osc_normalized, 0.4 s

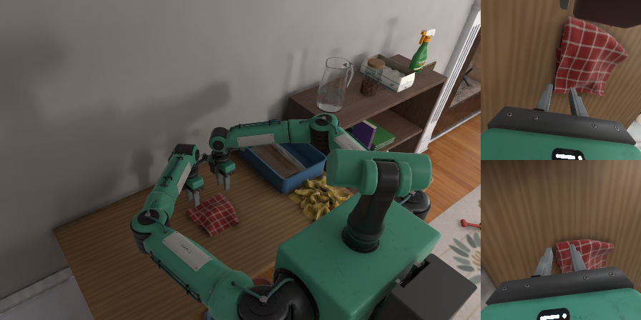R 691 -107 68, -13 1 -99, -99 -1 13, 34. L 693 32 65, -14 0 -99, -99 -1 14, 34. Base. Camera -177 554 1158, 57 -49 -66, -62 -78 4

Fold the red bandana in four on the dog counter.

[-0.002, 0.032, -0.025, 0.001, -0.001, -0.014, 0.38, 0.007, -0.062, -0.017, 0.008, 0.000, -0.013, 0.39, 0.000, 0.000, 0.000]
